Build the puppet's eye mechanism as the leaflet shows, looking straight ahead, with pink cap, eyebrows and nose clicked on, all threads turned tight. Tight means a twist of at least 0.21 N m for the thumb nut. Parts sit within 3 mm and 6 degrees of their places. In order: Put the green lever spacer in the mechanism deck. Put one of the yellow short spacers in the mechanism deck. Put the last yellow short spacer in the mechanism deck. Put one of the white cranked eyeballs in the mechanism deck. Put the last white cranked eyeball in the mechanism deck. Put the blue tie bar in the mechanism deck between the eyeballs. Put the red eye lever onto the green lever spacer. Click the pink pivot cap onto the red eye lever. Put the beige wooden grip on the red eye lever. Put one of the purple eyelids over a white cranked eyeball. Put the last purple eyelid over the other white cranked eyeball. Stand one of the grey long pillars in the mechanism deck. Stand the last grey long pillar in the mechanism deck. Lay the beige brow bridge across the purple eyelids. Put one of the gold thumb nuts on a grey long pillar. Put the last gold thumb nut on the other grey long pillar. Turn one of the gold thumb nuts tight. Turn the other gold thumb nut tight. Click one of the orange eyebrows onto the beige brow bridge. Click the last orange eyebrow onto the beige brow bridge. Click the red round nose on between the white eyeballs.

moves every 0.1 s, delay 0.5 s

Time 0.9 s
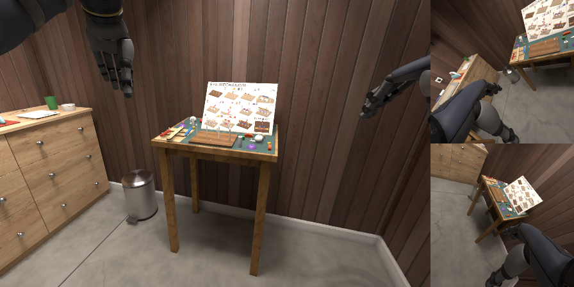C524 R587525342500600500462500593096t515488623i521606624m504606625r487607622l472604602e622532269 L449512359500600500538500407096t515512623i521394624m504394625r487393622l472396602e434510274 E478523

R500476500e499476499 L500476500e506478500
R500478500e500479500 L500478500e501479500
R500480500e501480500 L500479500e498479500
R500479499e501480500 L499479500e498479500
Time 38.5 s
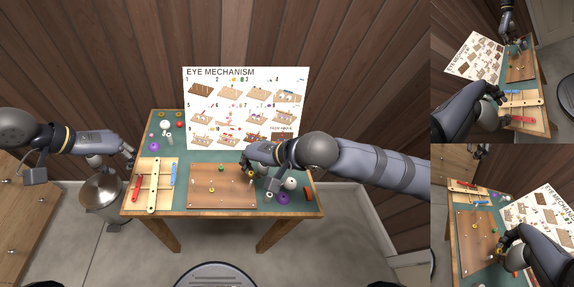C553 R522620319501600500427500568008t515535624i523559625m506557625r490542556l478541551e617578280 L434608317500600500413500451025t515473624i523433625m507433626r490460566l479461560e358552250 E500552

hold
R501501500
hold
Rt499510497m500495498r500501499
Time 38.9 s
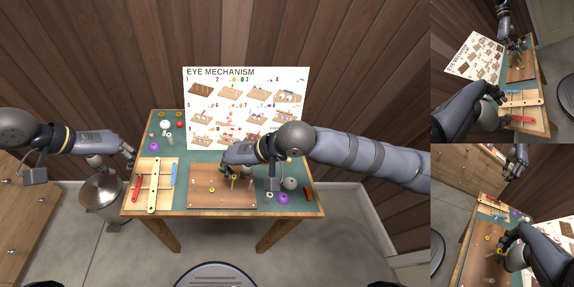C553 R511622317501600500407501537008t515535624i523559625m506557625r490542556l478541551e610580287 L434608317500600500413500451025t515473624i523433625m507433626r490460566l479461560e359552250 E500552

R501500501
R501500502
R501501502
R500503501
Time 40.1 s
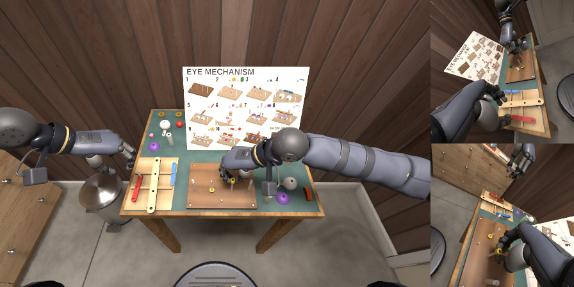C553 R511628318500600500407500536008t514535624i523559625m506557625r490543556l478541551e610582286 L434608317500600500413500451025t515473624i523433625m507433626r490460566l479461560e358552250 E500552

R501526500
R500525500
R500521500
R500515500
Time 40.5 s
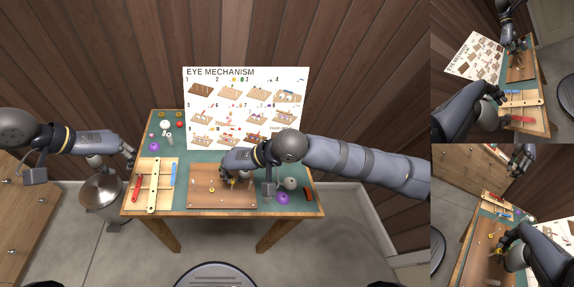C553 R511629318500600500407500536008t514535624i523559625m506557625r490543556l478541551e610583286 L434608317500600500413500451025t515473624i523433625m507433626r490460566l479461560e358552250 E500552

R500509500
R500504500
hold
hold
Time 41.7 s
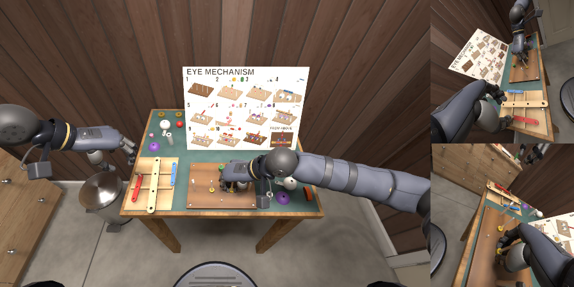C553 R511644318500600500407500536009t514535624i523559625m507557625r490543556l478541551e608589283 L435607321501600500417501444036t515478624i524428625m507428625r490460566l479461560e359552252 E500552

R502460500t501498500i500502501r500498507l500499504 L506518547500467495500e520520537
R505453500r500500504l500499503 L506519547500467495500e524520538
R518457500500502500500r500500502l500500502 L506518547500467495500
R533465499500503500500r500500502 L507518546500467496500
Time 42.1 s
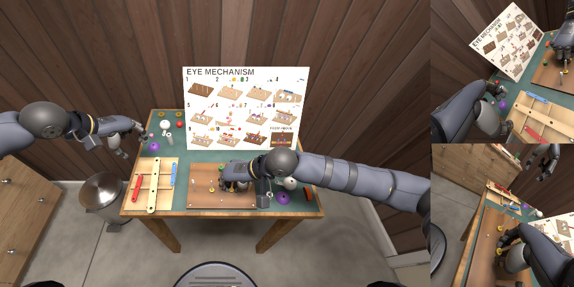C553 R511644318500600500407501536015t514531624i523562625m507561625r490543556l478541551e608589283 L438613339509600500449504414051t515486624i524420625m507420625r490460566l479461560e362556264 E500552

R545475498500504500500l501500502 L507518546500468496500
R550482497500505500500r500500502 L508518545500468496500
R551486498500505500500r500500502l500500502 L506517542499470496500e541515533
R550487499499505500500l500500502 L505517536499474496500e539511528
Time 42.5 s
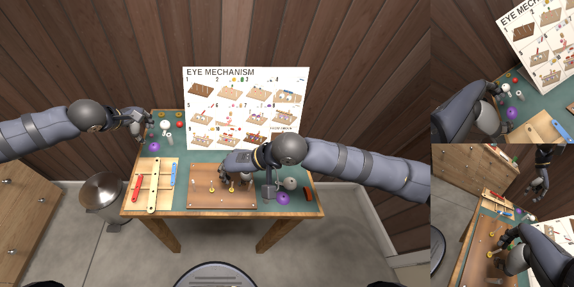C553 R513626318500600500407500536024t515527624i523566626m507566625r490541562l478540556e613580284 L441622362517598505501505400051t515486624i524420625m507420625r490460566l479461560e374566284 E500552

R550486499499505500500r500499501 L503516525500482498500
R549486498500505500500 L502515512501491499500
R542488497500504500500 L500509504501496500500
R532491498500503500500 L499502500500499500500
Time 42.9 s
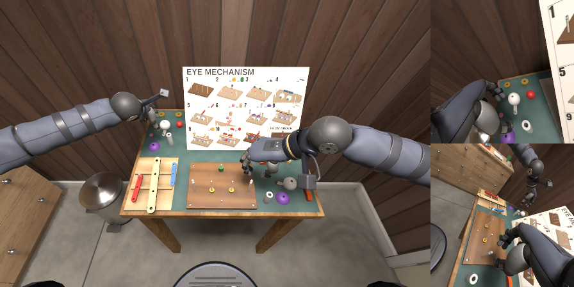C553 R529617317500600501409500541024t515527624i523566626m507566625r490541564l479539558e623571273 L444628380519597512541503409051t515486624i524420625m507420625r490460566l479461560e386573296 E500552

R518495500 L499500500
hold
hold
hold
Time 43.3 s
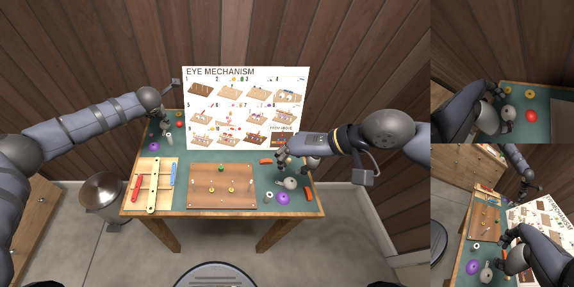C553 R551610316500600500412500548024t515527624i523566626m507566625r490540566l478539559e632559254 L446635391519597516564500423051t515486624i524420625m507420625r490460566l479461560e399577303 E500552

L499505498500498500500
L497511497500496500500
L498517498
L499520499
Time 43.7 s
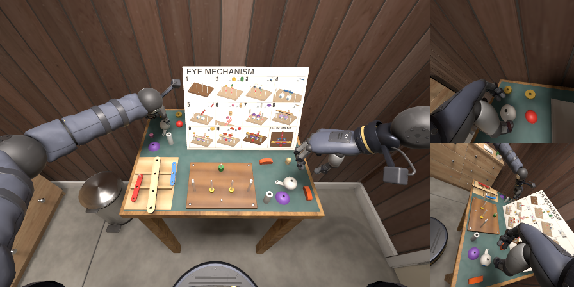C553 R560608316500600500414500551024t515527624i523566626m507566625r490540566l478539560e634554247 L446635392519597516565500424051t515486624i524420625m507420625r490460566l479461560e399577304 E500552

L500517500
L500510500
hold
L500501499
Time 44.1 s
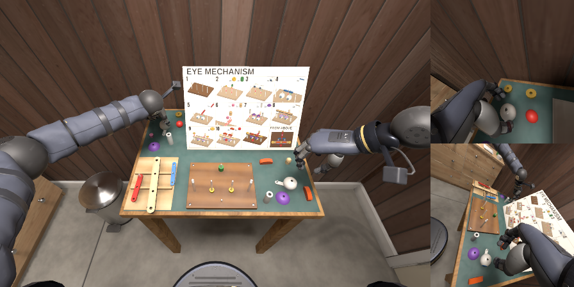C553 R560608316500600500414500551024t515527624i523566626m507566625r490540566l478539560e634554247 L445638391519597517567500426051t515486624i524420625m507420625r490460566l479461560e400579304 E500552

L500500500
hold
Lt500495500i500504500m500504500
Lt500494500i500505500m500505500
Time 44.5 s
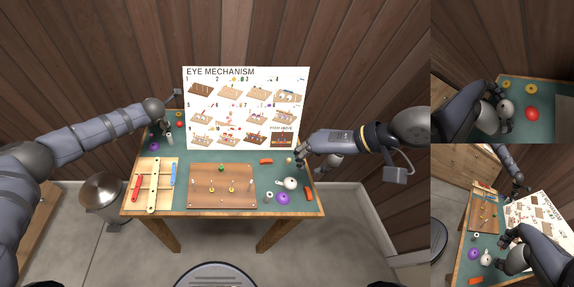C553 R560608316500600500414500550024t515527624i523566626m507566625r490540566l478539560e634554247 L445644391519597517568500426051t515486624i524420625m507420625r490460566l479461560e401582303 E500552

Li500505500m500505500
Lt500496500i500505500m500505500
Lt500496500i500504500m500505500
Lt500501500i500499500m500505500
Lt500499500i500501500m500501500
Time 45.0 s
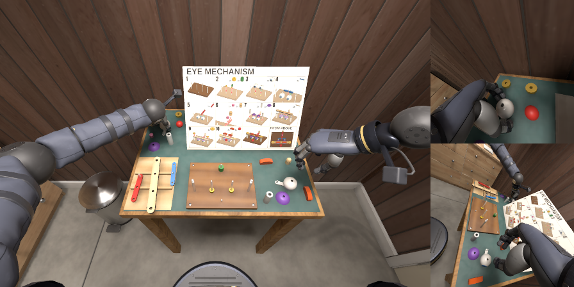C553 R560608316500600500414500550024t515527624i523566626m507566625r490540566l478539560e634554247 L445645391519597517568500426047t515484624i524422625m507422625r490460566l479461560e401582303 E500552

Lt501492499i500503500m500502499r500499498l500500499
Lt501486498i499506499m500504498r500500497l501500497
Lt501492499i500503500m500503499
L500498500t500492499i500505499m500504499r500500497l501499497
L500490500t500491499r500500497l501499497
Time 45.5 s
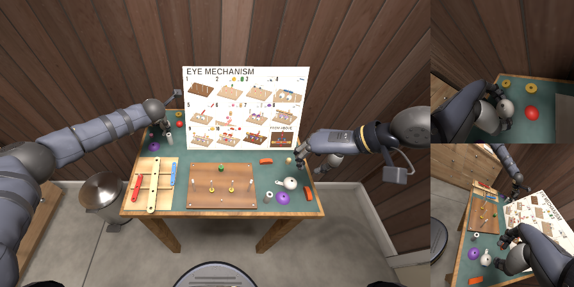C553 R560608316500600500414500550024t515527624i523566626m507566625r490540566l478539560e634554247 L445645391519597517568500426040t515482624i524426625m507428626r490460566l479461560e401582303 E500552

L500479499500501500500t501489498i499507499m499506498r500500497e493488501
L503467493500506500500r500500497l500500498e485483498
L507461484500513500500t501488498r500500497l500500498e478482493
L512469473500522500500i499507499m500506499l500500498e471484485
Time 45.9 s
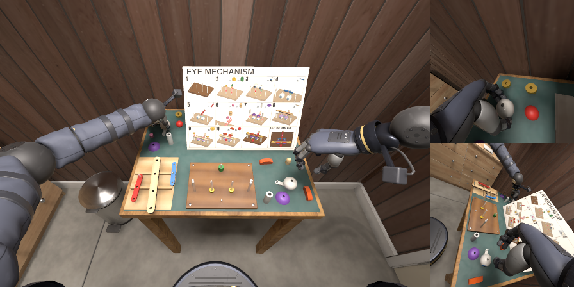C553 R560608316500600500414500550024t515527624i523566626m507566625r490540566l478539560e634554247 L445645391519597517568500426038t515480624i524426626m507428625r490460563l479461557e401582303 E500552

L516481465500530500500t501486497i499508498m500507498r499499498l500499498e469487480
L517490461500533500500t501485497e471491478
L518492461499534499500e474490479
L519493461499534499500r500499499l500499499e478490481
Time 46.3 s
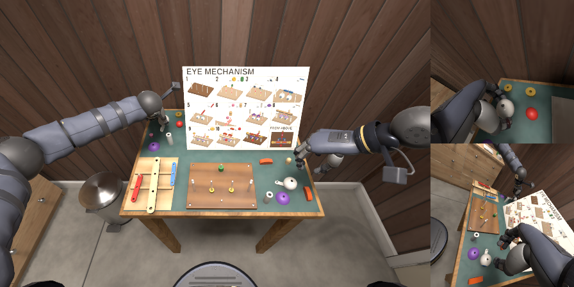C553 R560608316500600500414500550024t515527624i523566626m507566625r490540566l478539560e634554247 L446632387520597515560500420037t515480624i524427626m506429625r491460559l479460553e395576302 E500552

L519492462500534499500t502485497e482488484
L519493461500534500500
L519493462499534500500r500498499
L519494464499534499500
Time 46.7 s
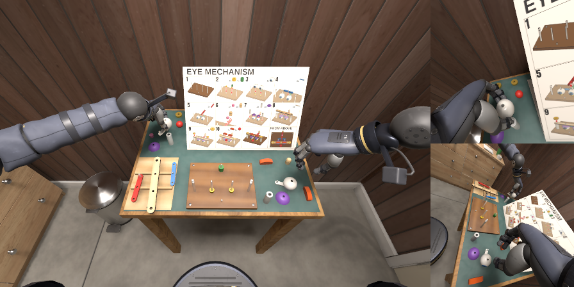C553 R560608316500600500414500550024t515527624i523566626m507566625r490540566l478539560e634554247 L453627374524597507525501403036t515480624i524427625m506429625r490459557l479459552e386572296 E500552

L519494468499534499500
L520495471499534500500
L520496473500534500500
L520497476499534499500
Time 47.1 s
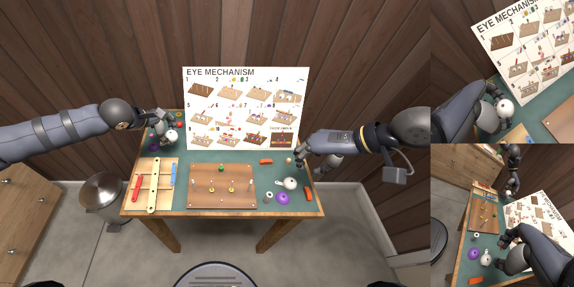C553 R560608316500600500414500550024t515527624i523566626m507566625r490540566l478539560e634554247 L461623354523597492469500405036t515480624i524427625m506429625r490458556l478458551e377567288 E500552

L520497478499534499500
L520498480500534500500
L520499482500534500500e521503521
L521499483500534500500
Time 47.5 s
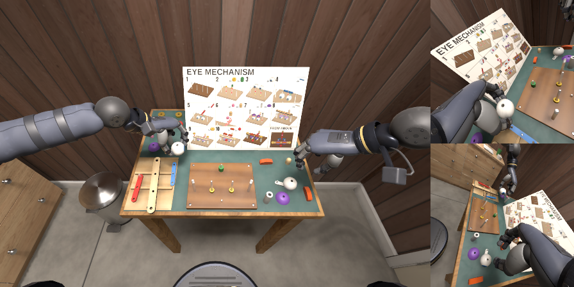C553 R560608316500600500414500550024t515527624i523566626m507566625r490540566l478539560e634554247 L468621342518597482431499427036t515480624i524427625m506429625r490457556l478458551e377565288 E500552

L521499485500533500500
L520500486499533500500
L520500486499533500500
L520500486500534500500
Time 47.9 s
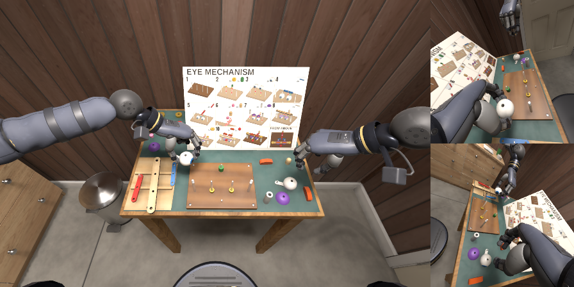C553 R560608316500600500414500550024t515527624i523566626m507566625r490540566l478539560e634554247 L476620332507597476405500470036t515480624i524427625m506429625r490457556l478458551e382567294 E500552

L519500486500533500500e538500520
L518501486500530500500e536499517
L516503488500527500500e534500514
L511506491500519500500
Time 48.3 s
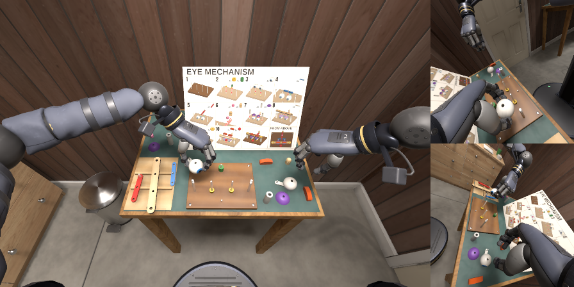C553 R560608316500600500414500550024t515527624i523566626m507566625r490540566l478539560e634554247 L484620326494596474402499519036t515480624i524427625m506429625r490457556l478458551e395569304 E500552

L506508495500510500500
L502506498500504500500
hold
Lt500485497m500506499
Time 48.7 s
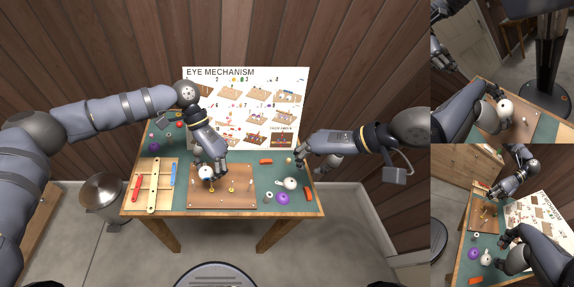C553 R560608316500600500414500550024t515527624i523566626m507566625r490540566l478539560e634554247 L492620320484596479421500562036t515480624i524427625m506429625r490457556l478458551e411570312 E500552

hold
L500500500
L501501501500497500500
L501502502500495500500
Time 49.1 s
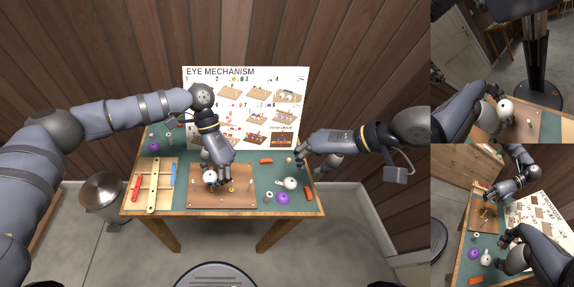C553 R560608316500600500414500550024t515527624i523566626m507566625r490540566l478539560e634554247 L494623318481596482431500572036t515480624i524427625m506429625r490457556l478458551e418571315 E500552

L501503502500496500500
L500504500
L500505500
L500505500
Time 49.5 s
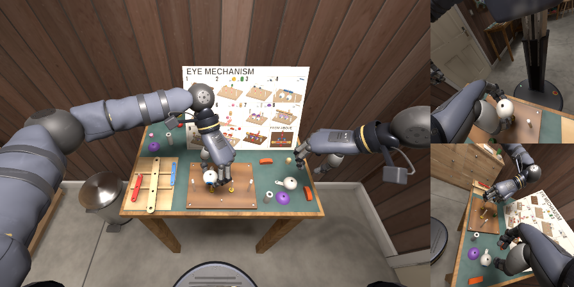C553 R560608316500600500414500550024t515527624i523566626m507566625r490540566l478539560e634554247 L495623318481596482430500571036t514479624i524427625m506429626r490457556l478458551e418571315 E500552

Lt503485497m500507498
hold
hold
L500506500
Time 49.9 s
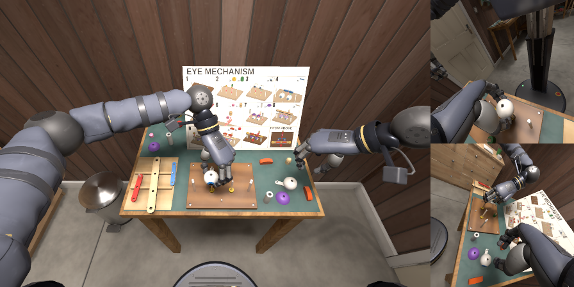C553 R560608316500600500414500550024t515527624i523566626m507566625r490540566l478539560e634554247 L495625318482596481427500569036t513479624i524427625m506429626r490457556l478458551e418572314 E500552

L500513500
L500519500
L499522500
L499521500
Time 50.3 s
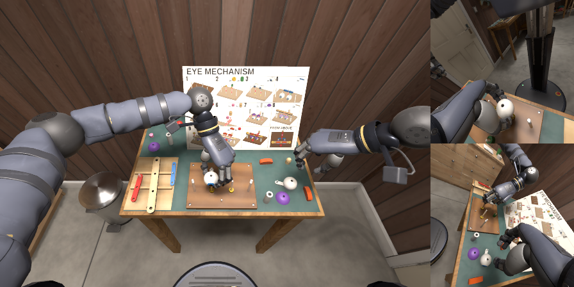C553 R560608316500600500414500550024t515527624i523566626m507566625r490540566l478539560e634554247 L495625318482596481427500569036t514479624i524427625m506429626r490457556l478458551e418572314 E500552

L500518500
L500512500
L500507500
L500503500
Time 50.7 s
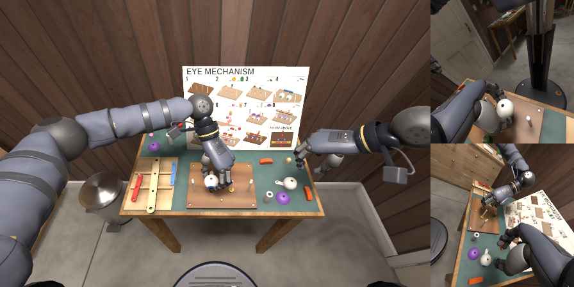C553 R560608316500600500414500550024t515527624i523566626m507566625r490540566l478539560e634554247 L495631318482596481427500569036t515479624i524427625m506429626r490457556l478458551e419575313 E500552

hold
hold
R500498501498496500500t500496500i500504500m500504500 Lt501489498i499506499m500505498
R500499503497490500500t500487500i500513500m500512500 Lt500496500i500502500m500502500
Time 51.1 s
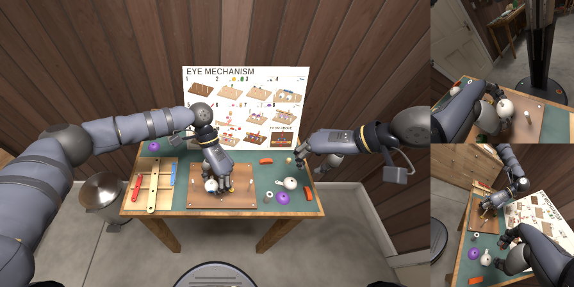C553 R560608316500600500414500550024t515527624i523566626m507566625r490540566l478539560e634554247 L495638318482596481427500569036t515479624i524427625m506429626r490457556l478458551e420579312 E500552

R500510507495482500500t500487500i500513500m500513500 Lt500501500i500499500m500499500
R500523509493476500500e490519533 Lt500502500i500498500m500498500
R500529510491473500500e487520538 Lt500503500i500497500m500497500
R500530510491472501500 Lt500504500i500496500m500496500
R500530510492471501500 Lt500505500i500495500m500493500r500502504l500501504
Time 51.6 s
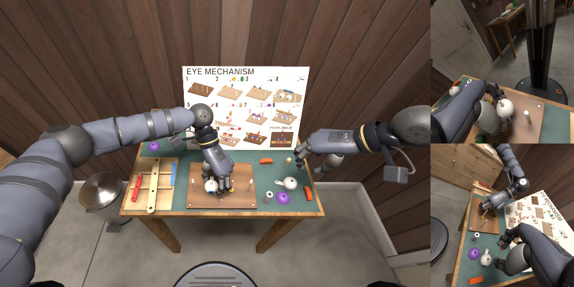C553 R560607316500600499412501547028t515525624i523569626m507569625r490540566l478539560e634556249 L495639319482596481427500569037t515479624i523427625m506429625r490457556l478458551e420579312 E500552

R499530509492472500500 L500498499r500501503l500501503
R499529508493474500500 L500488499r500502507l501502506e497491502
R499527507494478500500 L498475500500499500500r500501504l500500503
R500522504496485500500 L491466500501495500500r500500504l500500503
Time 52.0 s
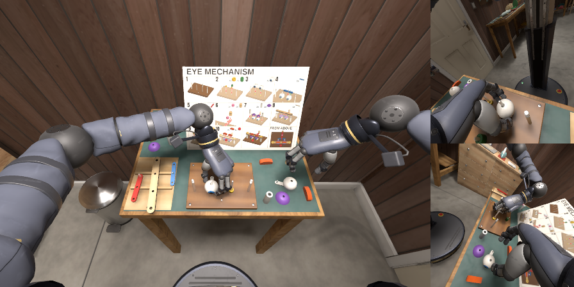C553 R560616319501599489402503518051t515514624i523580626m507580625r490540566l478539560e631562260 L495639319482596481427500569041t515482625i524425625m506426626r490457556l478458551e420579312 E500552

R500516502498492500500 L483462499502490499500r500500502l500500502
R500508500 L469469498504482499500r500500502
R499503499 L458479498505476499500r500500502e439483474
L452485497506473499500r500500502l500500501
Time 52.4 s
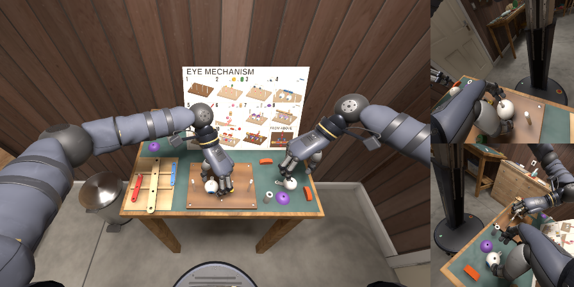C553 R560629322506597479403501477051t515514624i523580626m507580625r490540566l478539560e621572276 L495637318482596481427500569052t515486625i524420625m506420626r490459560l478460555e420578312 E500552

L452487497506472500500r500501501
L453488498506472500500
L453488498506472499500l501501501
L453488497506472499500
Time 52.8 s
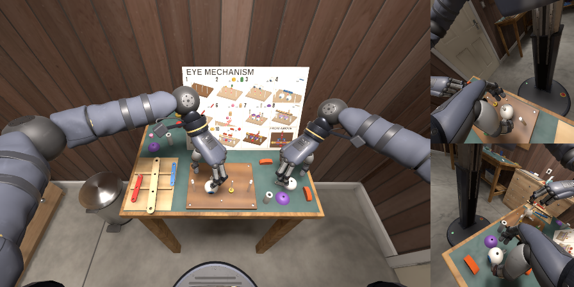C553 R560636323509597476407499462051t515514624i523580626m507580625r490540566l478539560e616576282 L488623318485597482418498557052t515487625i524420625m506419626r490459564l478460558e406571310 E500552

L452488497506472499500
L453488498506472499500
L454488498506473500500
L461490498505477500500
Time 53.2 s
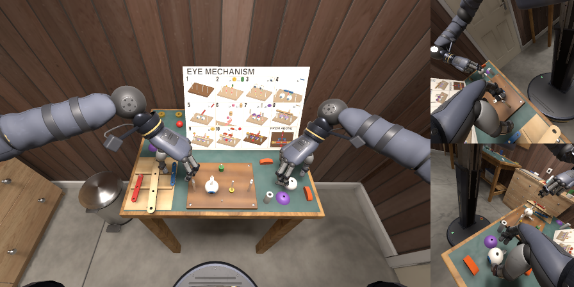C553 R560636323510597476407500463051t515514624i523580626m507580625r490540566l478539560e616576282 L468617318493599487402495519052t515487625i524420625m506419626r490460566l478460559e380564293 E500552

L471492498504482500500
L484496499502490500500
hold
hold
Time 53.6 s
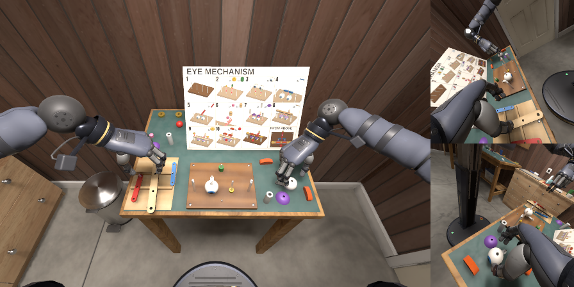C553 R560636323510597476407500463051t515514624i523580626m507580625r490540566l478539560e616576282 L448611318499600495403498476052t515487625i524420625m506419626r490460566l479461560e363557267 E500552

hold
R500505500 L500500500
R500511500
R500518499
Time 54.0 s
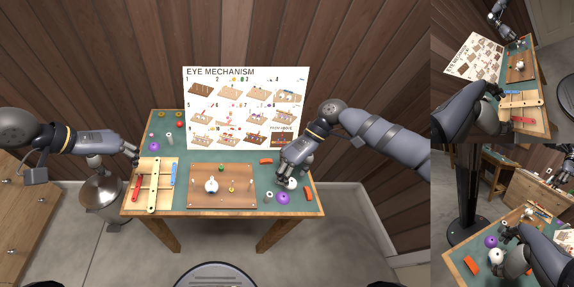C553 R560636324510597476407500463051t515514624i523580626m507580625r490540566l478539560e616576282 L435608317500600501413500451052t515487625i524420625m506419626r490460566l479461560e358552250 E500552

R500520500
R500516500
R500510500
hold
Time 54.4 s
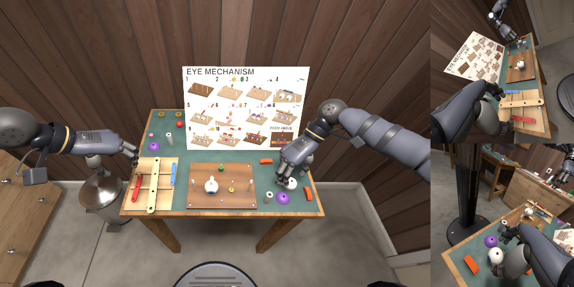C553 R560637324510597476407500463051t515514624i523580626m507580625r490540566l478539560e616577282 L435608317500600500413500451052t515487625i524420625m506419626r490460566l479461560e358552250 E500552

hold
hold
Rt500506500i500495500m500495500
hold
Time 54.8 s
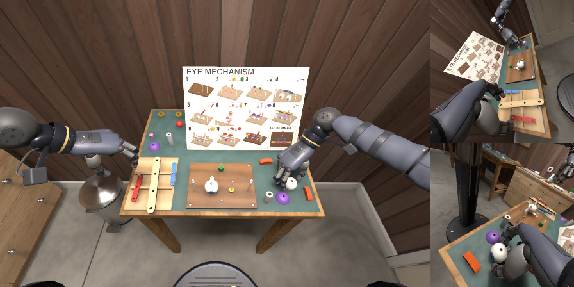C553 R560645323510597476407500463051t515514624i523580626m507580625r490540566l478539560e614580282 L435608317500600500413500451052t515487625i524420625m506419626r490460566l479461560e358552250 E500552

Ri500495500m500495500
Rt500504500i500494500m500495500
Rt500504500i500494500m500495500
Rt500499500i500499500m500495500
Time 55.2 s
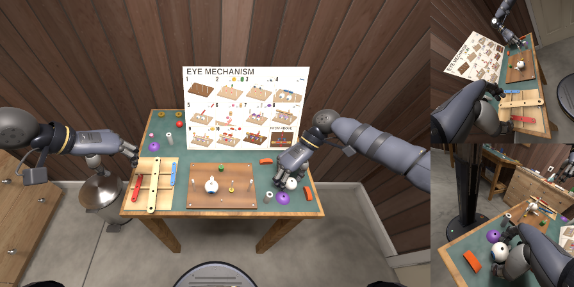C553 R560645323510597476407500463051t515514624i523580626m507580625r490540566l478539560e614580282 L435608317500600500413500451052t515487625i524420625m506419626r490460566l479461560e358552250 E500552

Rt500502499i500497499m500499499
Rt501509499i500495499m500498499r500500499l500500499
Rt501515497i499493498m499496498r500500497l501500497
Rt501516497i499492498m499494498
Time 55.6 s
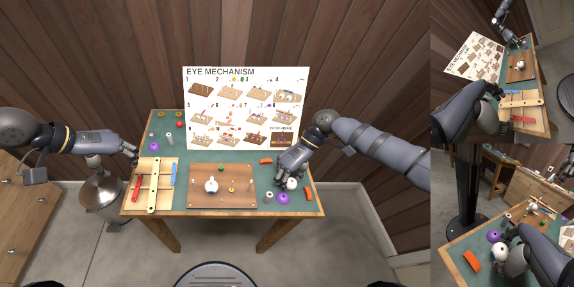C553 R560645323510597476407500463039t515519625i524573626m507573626r490540566l478539560e614580282 L435608317500600500413500451052t515487625i524420625m506419626r490460566l479461560e358552250 E500552

R500495500i499491498r500500497l501501497
R500485500r500500497
R498471499500501500500l500500498e507486499
R495457499500504500500r500500497l500500498
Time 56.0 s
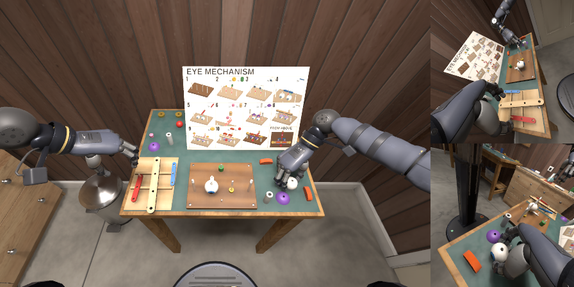C553 R560645323510597476407500463038t515519624i524572626m507572625r490540565l478539559e614580282 L435608317500600500413500451052t515487625i524420625m506419626r490460566l479461560e358552250 E500552

R484456498500512500500
R470468496500523500500r500501497l500501498
R460480494499530500500
R457487494499534500500
